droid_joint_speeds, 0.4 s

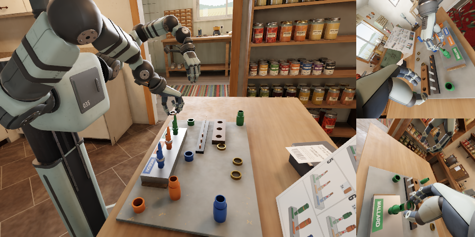R joints 128 4 72 117 48 9 -16, 392 100 143, 1 0 -100, 74 68 0, 24, tips 13 21 104, 20 57 106, 5 57 105, -9 35 52. L joints 155 68 42 112 55 -32 -92, 438 279 217, 1 0 -100, -56 83 0, 27, tips 12 -19 105, 20 -59 105, 5 -59 105, -8 -34 56. Torso joints 726. Base. Camera 589 -563 460, -23 86 -45, 97 22 -8

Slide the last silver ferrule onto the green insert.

[-0.06, 0.02, -0.02, -0.06, -0.06, -0.04, -0.05, 0.89, 0.000, 0.000, 0.000, 0.000, 0.000, 0.000, 0.000, 0.000, 0.000, 0.000, 0.000, 0.000, 0.00, 0.00, 0.00, 0.00, 0.00, 0.00, 0.00, 0.66, 0.000, 0.000, 0.000, 0.000, 0.000, 0.000, 0.000, 0.000, 0.000, 0.000, 0.000, 0.000, 0.000, 0.000, 0.000, 0.000]
